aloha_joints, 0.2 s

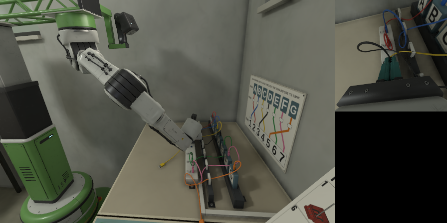R joints 48 79 -141 86 -9 27 -122, 789 82 53, 3 75 -67, 100 -4 0, 6. Torso joints 502. Base. Camera 751 -680 514, -10 93 -36, 99 9 -6
[0.836, 1.372, -2.458, 1.500, -0.161, 0.480, -2.129, 0.07, 0.502, 0.000, 0.000, 0.000]

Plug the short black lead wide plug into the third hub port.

[0.830, 1.375, -2.462, 1.499, -0.162, 0.475, -2.124, 0.25, 0.502, 0.000, 0.000, 0.000]
